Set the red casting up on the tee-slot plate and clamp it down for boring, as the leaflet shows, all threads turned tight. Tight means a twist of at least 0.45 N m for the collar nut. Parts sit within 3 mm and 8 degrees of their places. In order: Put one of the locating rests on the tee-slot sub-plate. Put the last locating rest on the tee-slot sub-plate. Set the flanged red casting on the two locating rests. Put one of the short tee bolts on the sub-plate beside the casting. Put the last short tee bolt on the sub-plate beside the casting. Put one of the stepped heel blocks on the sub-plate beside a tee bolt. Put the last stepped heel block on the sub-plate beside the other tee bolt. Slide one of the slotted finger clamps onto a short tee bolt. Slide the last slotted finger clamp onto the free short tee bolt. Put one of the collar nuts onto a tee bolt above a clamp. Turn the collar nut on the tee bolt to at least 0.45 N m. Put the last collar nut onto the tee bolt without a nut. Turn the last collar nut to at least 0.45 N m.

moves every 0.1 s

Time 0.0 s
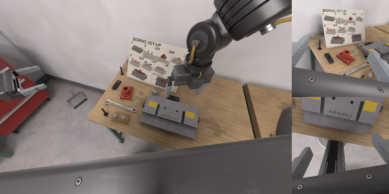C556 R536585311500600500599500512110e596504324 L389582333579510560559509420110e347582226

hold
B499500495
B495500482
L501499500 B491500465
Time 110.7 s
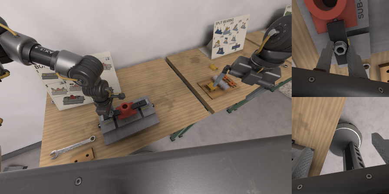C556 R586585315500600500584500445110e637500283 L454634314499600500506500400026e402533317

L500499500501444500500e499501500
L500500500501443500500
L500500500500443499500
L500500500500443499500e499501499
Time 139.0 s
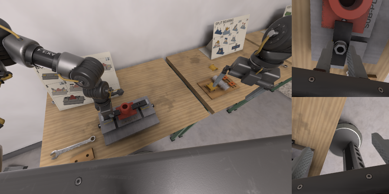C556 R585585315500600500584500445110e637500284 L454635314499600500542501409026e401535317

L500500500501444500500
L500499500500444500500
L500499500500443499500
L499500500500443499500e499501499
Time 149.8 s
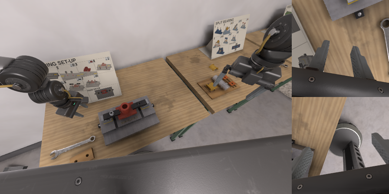C556 R585585315500600500584500445110e637500283 L418627312503599516483516403040e366529290

L461503496504482496500e462520454
L460504497504482496500e465523451
L459505497504481496500e469520450
L460505498504481495500e474516449
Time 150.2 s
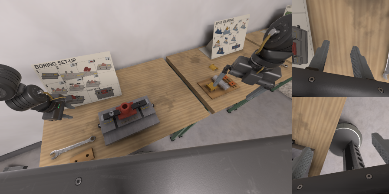C556 R586585315500600500584500445110e637500283 L401629311504598522510521403040e351537270

L460506499505482495500
L460507500504482495500
L461506501504482495500
L461507502504482494500
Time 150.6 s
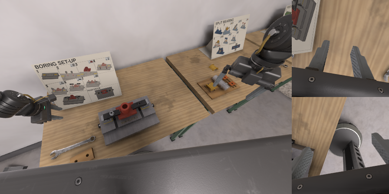C556 R586585315500600500584500445110e637500284 L385631311505596529536525410040e344544250

L461508504504482494500
L461509506504482493500
L462509507504482493500
L463509510504482493500
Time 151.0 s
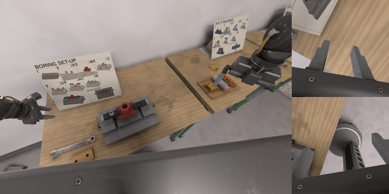C556 R586585315500600500584500445110e637500284 L369635314506593535561524424040e342549237

L464510513504482493500
L465511516504483492500
L466511518504483492500
L468511522504483492500
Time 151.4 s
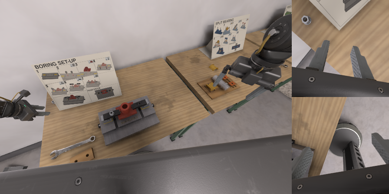C556 R586585315500600500584500445110e637500284 L354640320507591542580520443040e342550235

L471511526503483491500
L474511529503483491500
L478511532504483491500
L482510534504483490500
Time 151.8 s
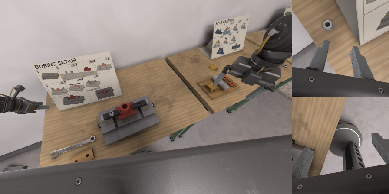C556 R586585315500600500584500445110e637500283 L344644332509588548593510465040e343552244

L485509535503484490500
L489508531503486492500
L493506524502490494500
L497503513501494497500
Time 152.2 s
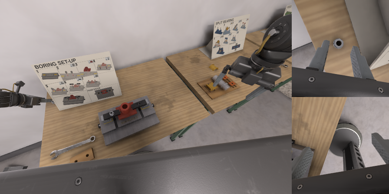C556 R586585315500600500584500445110e637500283 L339647344510585552598500482040e345555254

L500500505
hold
hold
hold
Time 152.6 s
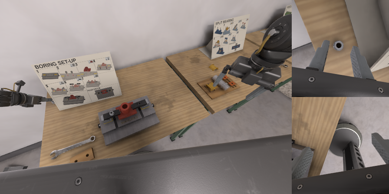C556 R585585315500600500584500445110e637500284 L339647344509585552599500483040e345555256

L501512503501501500500
L501523506501502500500
L501527507
L501521506
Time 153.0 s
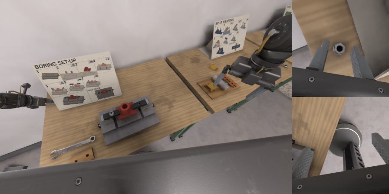C556 R586585315500600500584500445110e637500283 L340656347510585552598500481040e347559259

L501512503
L501504501500500500500
hold
L500499500500500500460
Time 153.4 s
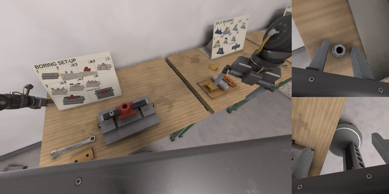C556 R585585315500600500584500445110e637500284 L340658347510585552598500481040e348561262

L500500500
hold
hold
hold
hold
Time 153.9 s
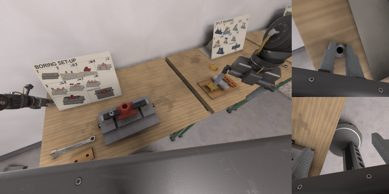C556 R585585315500600500584500445110e637500284 L340658347510585552598500481018e348561262

hold
hold
L500489491
L501477481500501500500
L505469468
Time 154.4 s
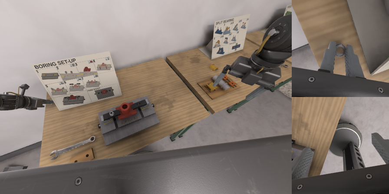C556 R586585315500600500584500445110e637500283 L341652342510585552598500480018e346558256

L512469459500502500500
L525470459
L537472467500502499500
L547475478499503499500
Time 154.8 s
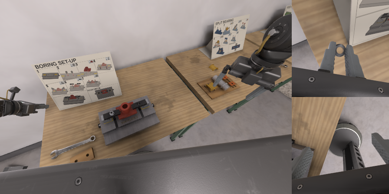C556 R586585315500600500584500445110e637500284 L352640327511584553598501478018e342553237

L553480486
L557483495500502500500
Re499500500 L559486499500502500500e501495513
L560488502500503499500
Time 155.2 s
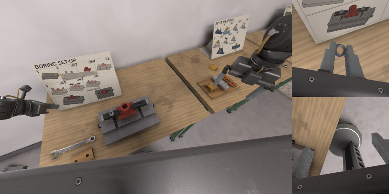C556 R585585315500600500584500445110e637500284 L375633325512584552597501476018e342551235

L558488505
L559490506500502500500
L559489507500502500500
L559490507499503500500e514489554
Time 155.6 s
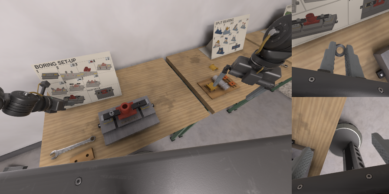C556 R586585315500600500584500445110e637500283 L399629328514584552596500473018e344549250

L559489507e519487560
L558489507500502500500e525485562
L559489507500502499500e531486564
L558491506500502500500e540483565
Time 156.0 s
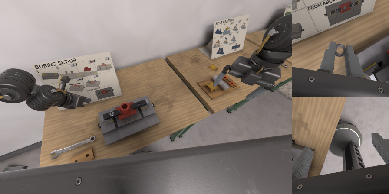C556 R585585315500600500584500445110e637500284 L423625331516585551595500470018e353544276

L559491506500502500500e549480566
L559493505500502500500e558479564
L559493505500502500500
L560496503500502500500
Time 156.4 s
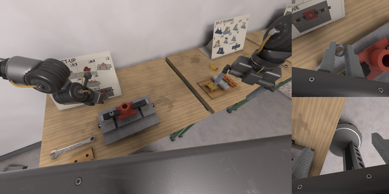C556 R585584315500600500584500445110e637499283 L447621333517585551594500467018e376535302

L559497502500502500500
L559500500500502500500
L559502499e577488530
L559505496500501500500
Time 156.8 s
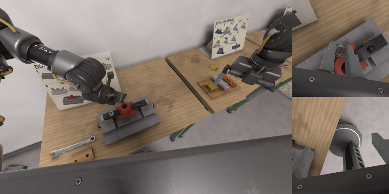C556 R586584315500600500584500445110e637499283 L472622333519585550594500465018e407530318

L557507494501502500500
L548507494
L536506494
L519504496
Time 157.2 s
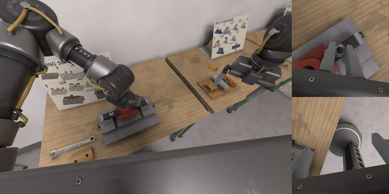C556 R585585315500600500584500445110e637499283 L490625331519584550593501463018e432531323

hold
hold
hold
hold
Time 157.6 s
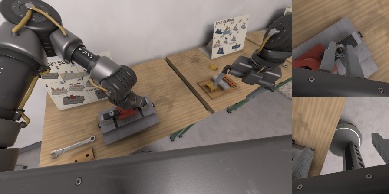C556 R586584315500600500584500445110e637499283 L490625331519584550593500463018e434532323

L500505500499500500500
L500510500
L499512500
L499511500
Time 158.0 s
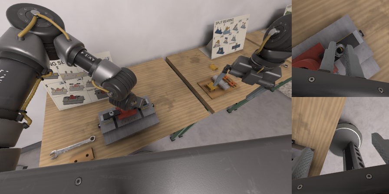C556 R585584315500600500584500445110e637500283 L490629331519585550593500463018e433535324

L499510500
L500507500
L500506500
L500505500
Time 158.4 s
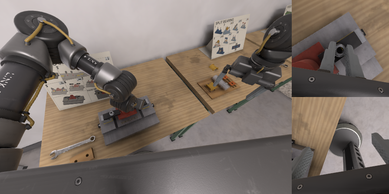C556 R585584315500600500584500445110e637500283 L490632331519585550593500463018e433538324

L500503500500499500500
hold
hold
hold
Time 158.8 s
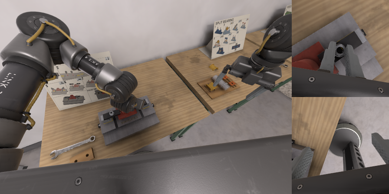C556 R585584315500600500584500445110e637500283 L490632331519584550593500464018e434539324

L500501500499506500500
L500501500499512500500e474504499
L499501500500516500500
L500501500500517500500
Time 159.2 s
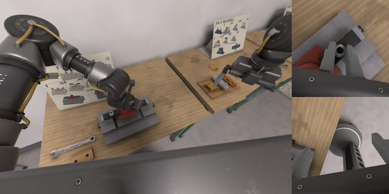C556 R585584315500600500584500445110e637500283 L491632331527585546586500449018e426540324

L500500500500518500500
L500500500500517500500
L500500500500515500500
L500500500500511500510
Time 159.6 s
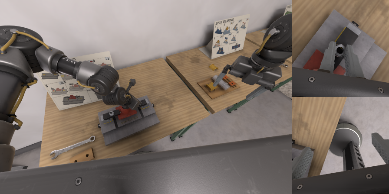C556 R585584315500600500584500445110e637500283 L491632331537585539573500432018e412545322

L499500500500506500500
hold
hold
L501500499499500501500
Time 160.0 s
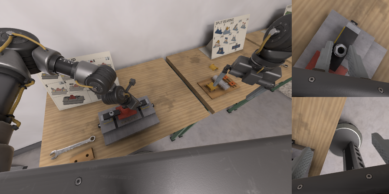C556 R585584315500600500584500445110e637500283 L491632331538585538571500429028e409546321

L500500499496497503500
L499501500492493505500
L499502500489491507500
L500502500488490508500
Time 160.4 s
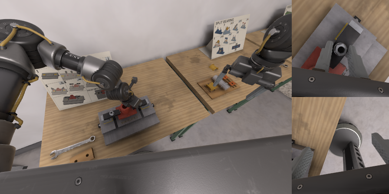C556 R585584315500600500584500445110e637499283 L490633331528591530577497436028e416542322

L499501500488489509500
L499500500488489509500
L499501499487489508500
L499501499487489508500
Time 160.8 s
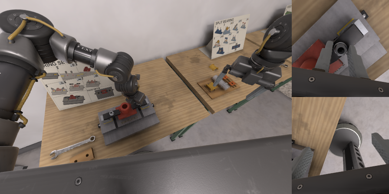C556 R585584315500600500584500445110e637499283 L490633330513598516587497450028e426537324

L499501499488490508500
L500500499488490508500
L500500498490491507500
L500500499493494505500
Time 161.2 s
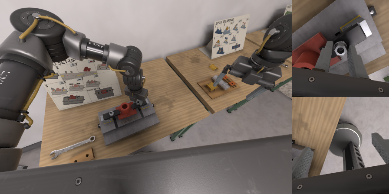C556 R585584315500600500584500445110e637499283 L490633330502600502593499462028e434537324

L499500499496497503500
hold
hold
hold
hold
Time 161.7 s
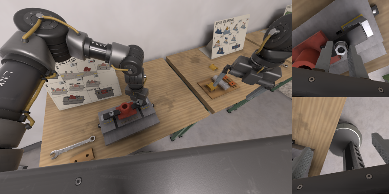C556 R586584315500600500584500445110e637500283 L490633330500600499593500464028e436537324

L500500500500482500500e500500500
L500500500500464500500
L500500500500455500500
L500500500500458500500
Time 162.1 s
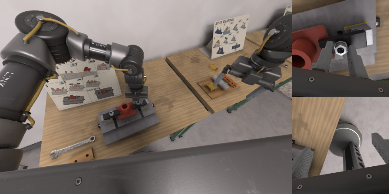C556 R585585315500600500584500445110e637500283 L490633330500600499600500504028e435539324

L500500500500473500500
L500500500
L500500500500498500500
L500499500500500500472
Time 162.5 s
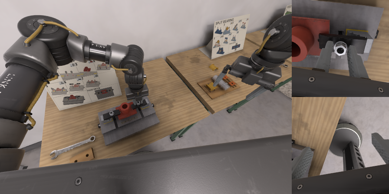C556 R585585315500600500584500445110e637500283 L490633330500600499596500528028e434540324

hold
L499500500
hold
hold
hold
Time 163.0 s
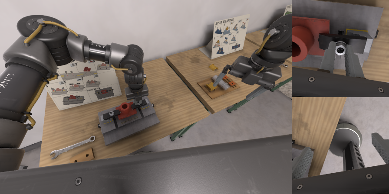C556 R585585315500600500584500445110e637500283 L490633330501600499596500528018e434540324

L499500500500503501500
L499500500500521500500
L499500500500539500500
L499500500500549500500
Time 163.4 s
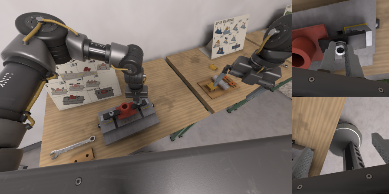C556 R585585315500600500584500445110e637500283 L490633330501600499600499491018e434539324

L500501500501551500500e508486498
L500501500501552500500
L499501500500552500500
L499501500500552500500
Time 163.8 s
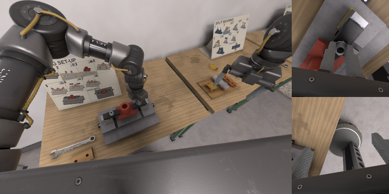C556 R585584315500600500584500445110e637499283 L490633330500600499567499426018e437534324

L499501500500551500500
L499501500500552500500
L499501500500552500500
L499501500500552500500
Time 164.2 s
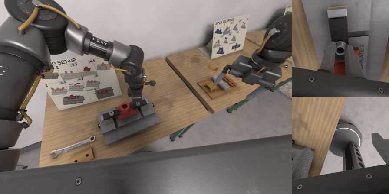C556 R585584315500600500584500445110e637499283 L490633330500600499500499400018e439530323

L499501500500551500500e508487497
L499501500500552500500
L499501500500552500500
L500501500500552500500
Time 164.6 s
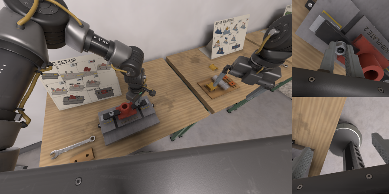C556 R585585315500600500584500445110e637500284 L490633330500600499433500426018e442525322

L500501500500548500500
L499501500500531500500
L499500500500513500500
hold
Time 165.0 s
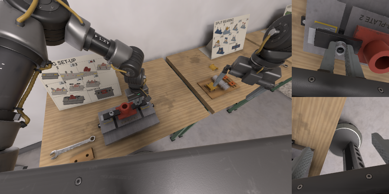C556 R585585315500600500584500445110e637500283 L490633330500600499411500455018e444523321

hold
L500500500500500500510
L500501500500500500508
hold
hold
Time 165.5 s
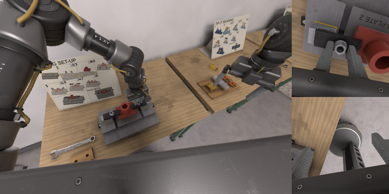C556 R585584315500600500584500445110e637500283 L490634330500600499411500455026e444523321

L500500500500496500500
L500499500500478500500
L500499500500457501500
L500500499500446501500e494509503
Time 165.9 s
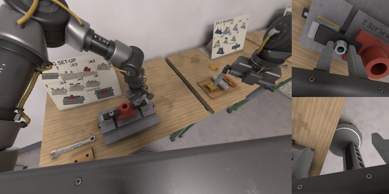C556 R585585315500600500584500445110e637500283 L490633330500600499428499430026e442525321

L500500499500444500500
L500500500500444500500
L499500500500443500500
L499500500500444500500
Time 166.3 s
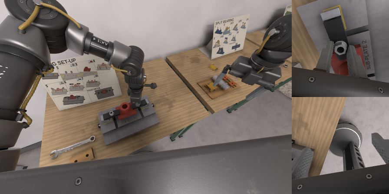C556 R585585315500600500584500445110e637500283 L490634330500600499500499400026e439529323

L500500500500444501500e496509502
L500500500500444501500
L500500500500443501500
L500500500500443500500
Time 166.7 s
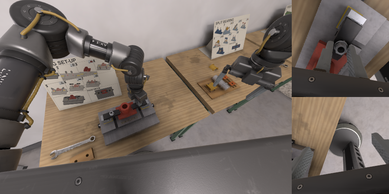C556 R585585315500600500584500445110e637500283 L490633330500600499572499431026e437534324

L500500500500444500500
L500500500500443500500
L500500499500443501500e499508501
L500499500500444501500e502501500
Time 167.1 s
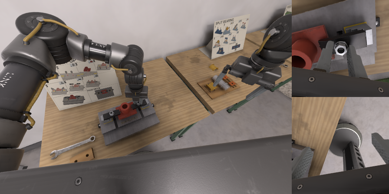C556 R586584315500600500584500445110e637500283 L490633330500600499600500504026e435539324

L500499500500444501500e501498500
L500500500500444500500
L500500499500444500500e499499500
L499500500500443500500e500499500
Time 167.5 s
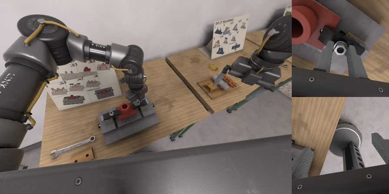C556 R585585315500600500584500445110e637500283 L490634330500600499567500575026e434540324

L500499500500443501500e501499500
L500500499500444500500e503498499
L501500499500444500500
L500499500500444500500e500498500
